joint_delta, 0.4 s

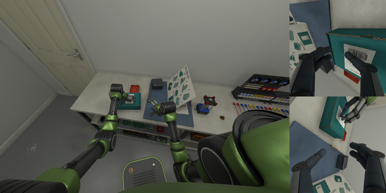R joints 0 -9 127 7 -99 -20, 528 -159 163, 80 33 -50, 46 20 87, 60, tips 0 -39 145, 12 38 146, -12 38 147. L joints -15 28 78 -2 -90 -92, 647 -10 114, 3 -64 -77, 38 72 -58, 32, tips 0 26 147, 12 -23 147, -12 -23 147. Torso joints 644. Base. Head -12 52. Camera 108 -16 843, 60 -13 -79, -21 -98 0

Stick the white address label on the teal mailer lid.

R500500499500501500501t500500500i500500500m500500500 L489497466498537513498t500498500i500500500m500499500 B500500500 E501500
